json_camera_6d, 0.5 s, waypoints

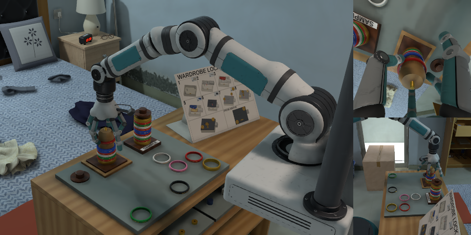R -257 68 1499, -5 88 46, -94 12 -33, 66, tips 0 -40 146, 89 -29 145, 24 33 147, -25 33 146, -89 -29 145. Base. Camera 908, 5 -88 -47
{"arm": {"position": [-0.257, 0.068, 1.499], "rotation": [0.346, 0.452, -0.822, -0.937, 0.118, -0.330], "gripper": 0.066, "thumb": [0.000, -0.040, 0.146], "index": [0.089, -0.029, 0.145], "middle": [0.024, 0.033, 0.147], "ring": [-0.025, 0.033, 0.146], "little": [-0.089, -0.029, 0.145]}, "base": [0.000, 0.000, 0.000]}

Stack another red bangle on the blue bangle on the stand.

{"arm": {"position": [-0.257, 0.086, 1.507], "rotation": [0.347, 0.454, -0.821, -0.936, 0.117, -0.331], "gripper": 0.051, "thumb": [0.000, -0.032, 0.144], "index": [0.090, -0.029, 0.145], "middle": [0.023, 0.029, 0.146], "ring": [-0.021, 0.025, 0.144], "little": [-0.089, -0.029, 0.145]}, "base": [0.000, 0.000, 0.000]}
